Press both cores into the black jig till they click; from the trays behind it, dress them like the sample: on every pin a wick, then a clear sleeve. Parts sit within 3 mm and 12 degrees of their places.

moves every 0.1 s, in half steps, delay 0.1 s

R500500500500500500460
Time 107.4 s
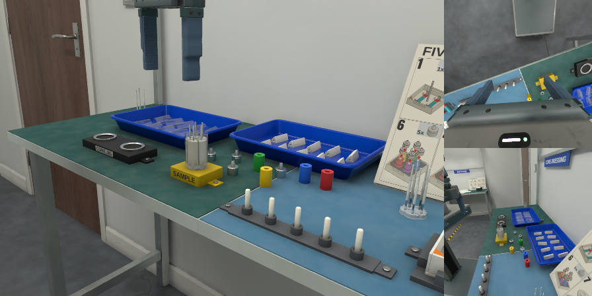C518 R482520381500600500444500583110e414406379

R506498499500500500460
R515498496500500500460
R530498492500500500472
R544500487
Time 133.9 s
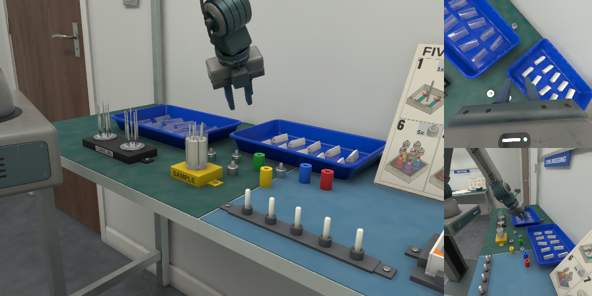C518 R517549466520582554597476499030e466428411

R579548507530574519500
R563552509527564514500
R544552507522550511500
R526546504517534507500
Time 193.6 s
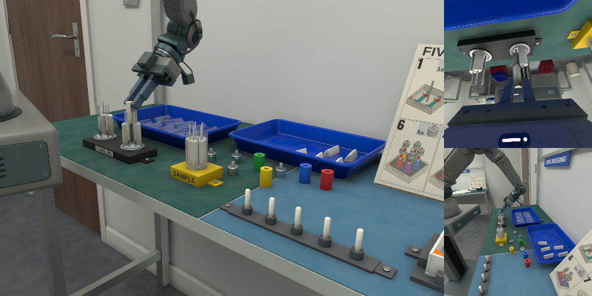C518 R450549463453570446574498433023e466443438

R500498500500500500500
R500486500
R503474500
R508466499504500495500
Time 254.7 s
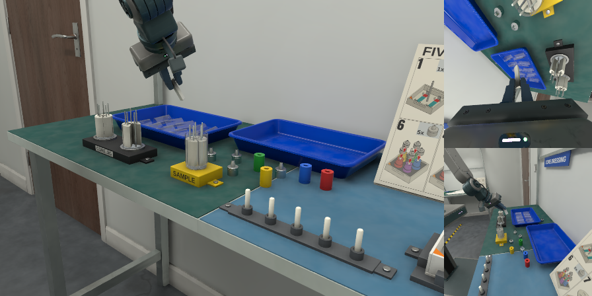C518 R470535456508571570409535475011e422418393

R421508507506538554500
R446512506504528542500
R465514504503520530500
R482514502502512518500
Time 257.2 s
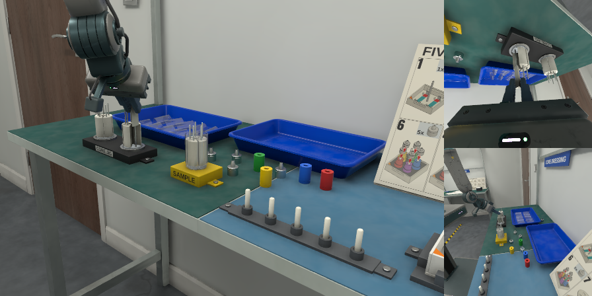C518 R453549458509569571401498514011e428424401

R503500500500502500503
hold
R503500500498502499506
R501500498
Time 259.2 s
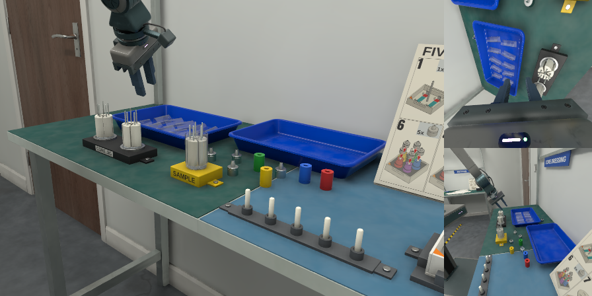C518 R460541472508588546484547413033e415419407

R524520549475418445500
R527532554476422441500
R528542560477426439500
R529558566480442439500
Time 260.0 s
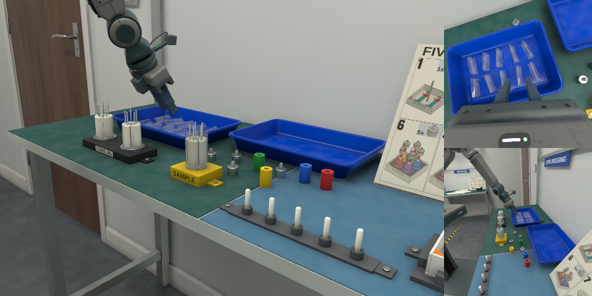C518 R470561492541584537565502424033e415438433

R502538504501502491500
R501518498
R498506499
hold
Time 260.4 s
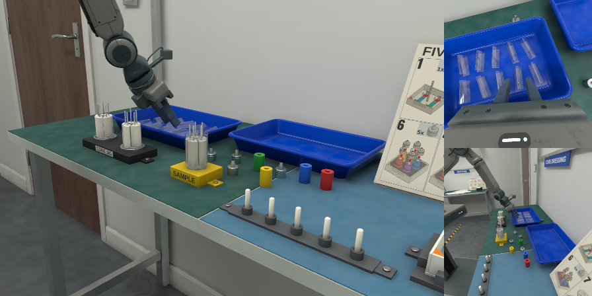C518 R470566493544582537564500423033e417442435

hold
hold
hold
R501514496500498500500
R502528494500494500500
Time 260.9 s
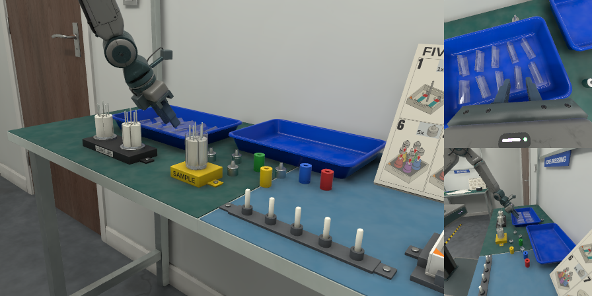C518 R470566493544582537564500423033e418443435

R502538494
R501536498500498500493
R499530502
R499522502
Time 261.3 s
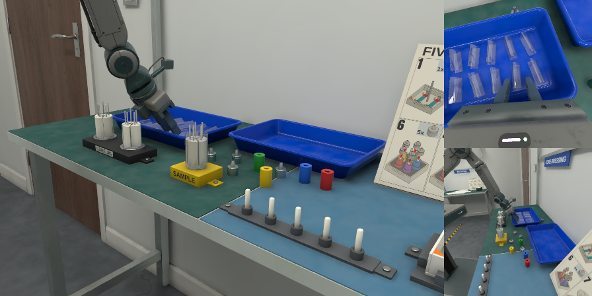C518 R470573492543582538566500425026e424448435

R501514498
R501508498
hold
hold
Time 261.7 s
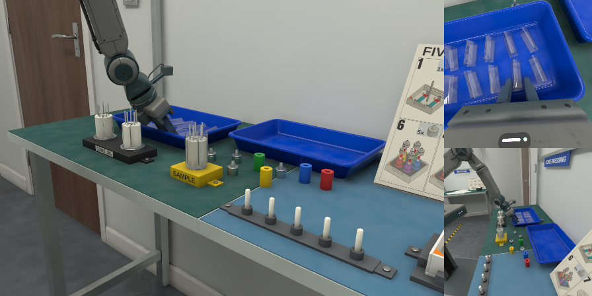C518 R470575492544582538566499425026e425449435

R501502498499500502497
R500500500
hold
R500500500502500501497
hold
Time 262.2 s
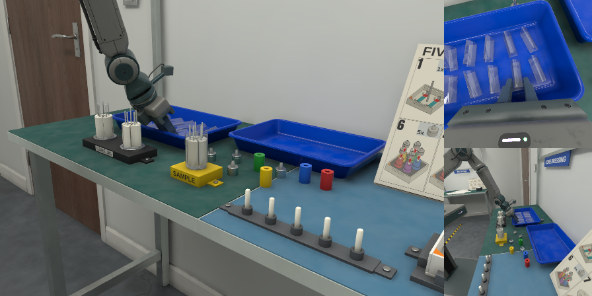C518 R470575492543582538566499425021e425449435

hold
hold
hold
R500492500
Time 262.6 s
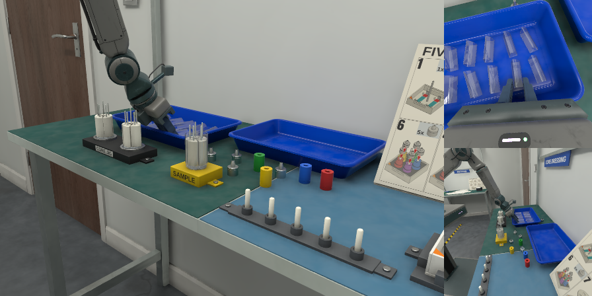C518 R470575492543582538566500425021e425449435

R498482499
R496462499502500504500
R492442497502500511497
R483418490504500525496
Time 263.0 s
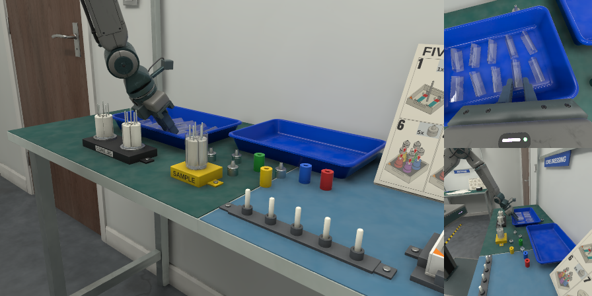C518 R469568491540583539566503425021e423443432

R469404485506498539508
R455402477503498557508
R444408472498498570500
R438420470490498579500
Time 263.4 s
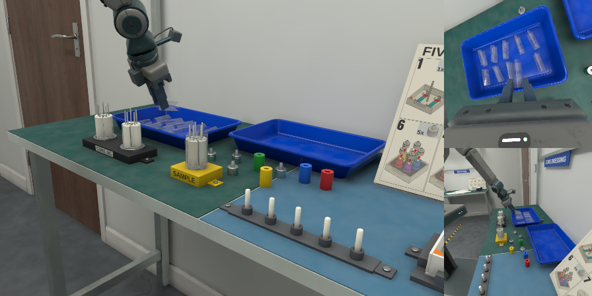C518 R461549487508591541561528426020e420429419

R436434469480500582500
R436448469467500583500
R435456470454500580500
R435466470443500575500e537564544
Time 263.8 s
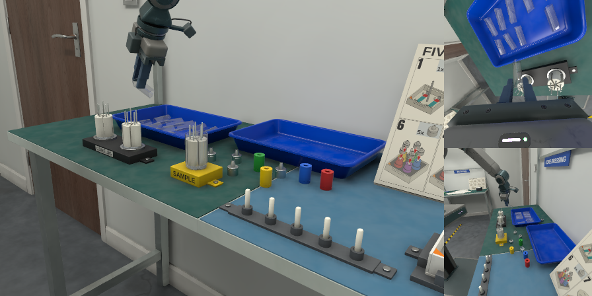C518 R447537481457587524539542418020e423432420

R437472472434502568500e537574551
R442484475429502554500
R450492481432500540500
R461504486445500525500
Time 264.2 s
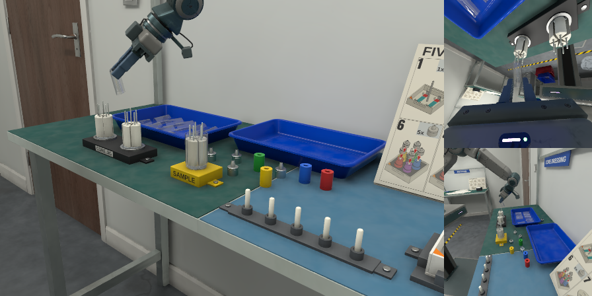C518 R436533477426566489526513404020e427446431

R474510491459500515500
R486512495475500507500
R494512498486500502500
hold
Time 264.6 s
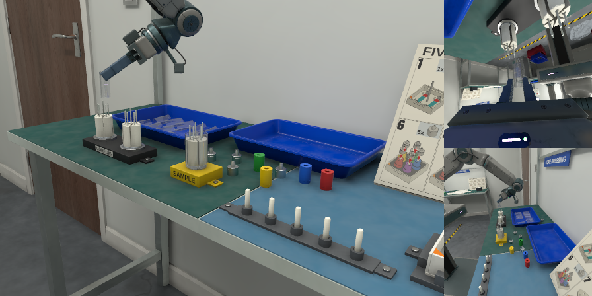C518 R432535476421557476525494403020e428453436

hold
hold
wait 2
R500504500502506501500
R500508500504512501500
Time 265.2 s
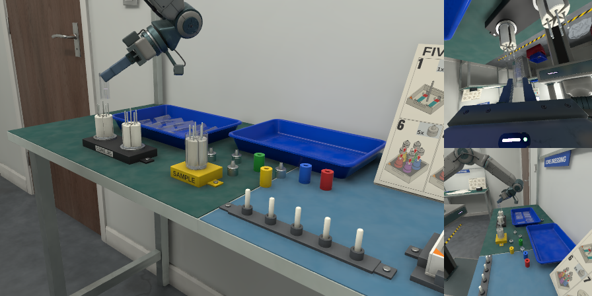C518 R432536476421557477524494403020e428454436

R500514500506518499500
R500516500506520499500
R500518500506516499500
R502518501503512500500
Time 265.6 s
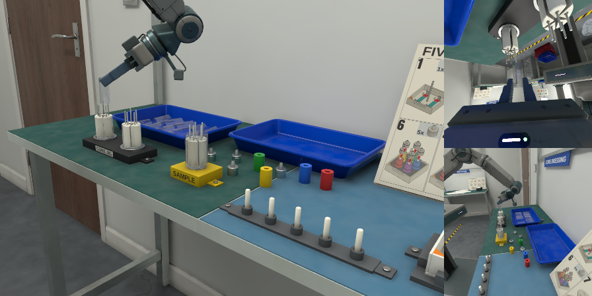C518 R432539476419558490511498401020e429452434

R499522502
R500526500
R500526500
R500522500
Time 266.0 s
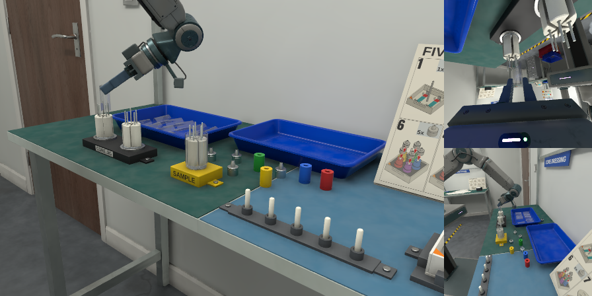C518 R432545476419558491509498400020e430454434

R500520500
R500516500
R500512500500490500500
R501510498501482498500
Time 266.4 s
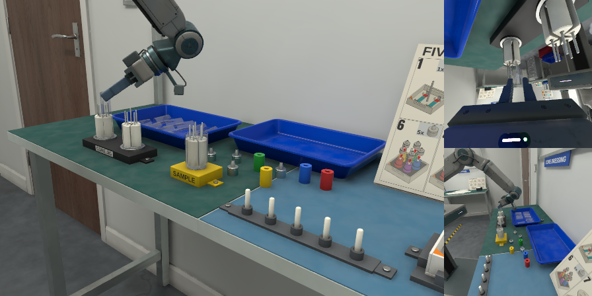C518 R432547476419557490511498401020e431457435

R500510500501476498500
R500508500501478498510
R500506500500486500507
hold
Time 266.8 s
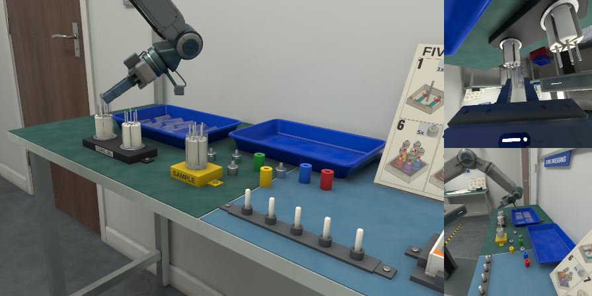C518 R432548476421558479525499403027e430460438

hold
hold
hold
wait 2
R500486497
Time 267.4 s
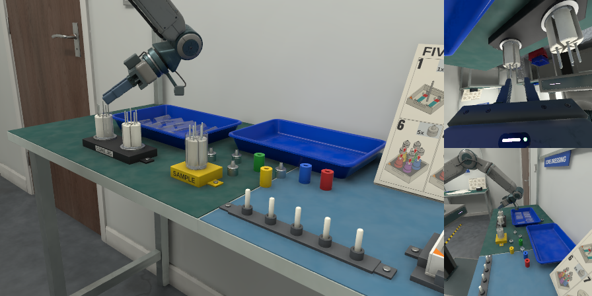C518 R432548476421558479525499403027e430461438

R501474498500502497500
R502468497493512493500
R505472496483526485535
R511482491473548476500
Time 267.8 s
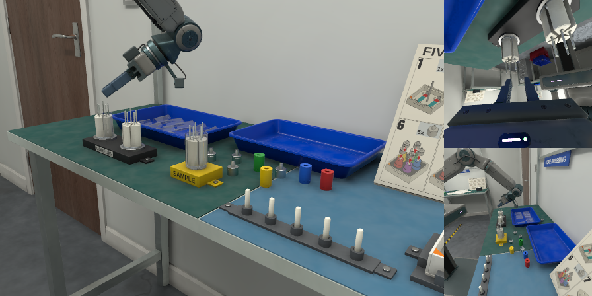C518 R432543475422561482516492402042e428454437

R518488486463566469500
R522492479457578467500e464432471
R524496480457582467500
R525500479459586468500
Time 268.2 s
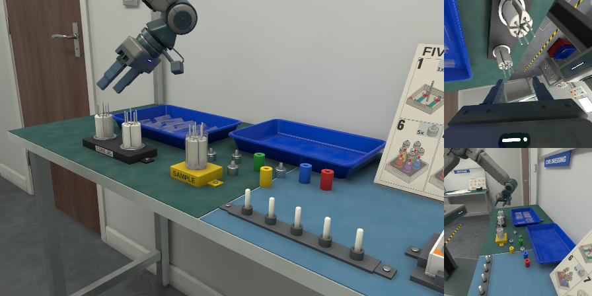C518 R437541472434575502461468413062e420441432

R525500479458586470500
R526502477458586472500
R528504478459588471500
R528506478461588469500
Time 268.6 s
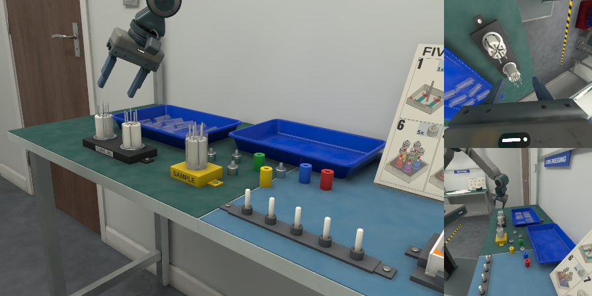C518 R442541467456589513414463465062e409431430

R526508477463588469500
R525512479465584467500
R525514479467580467500
R519518484475570470500
